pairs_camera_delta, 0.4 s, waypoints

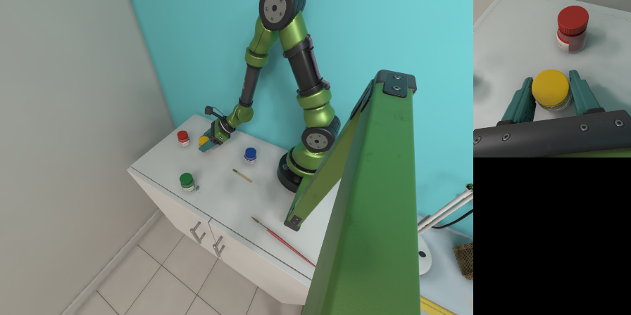R -139 -58 711, -74 47 48, -7 -77 64, 49. Camera 542, 0 -64 -77

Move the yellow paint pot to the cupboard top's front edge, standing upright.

position x=+0 y=-17 z=-21 rotation rx=+0.0 ry=+0.0 rz=+0.0 grip=-10
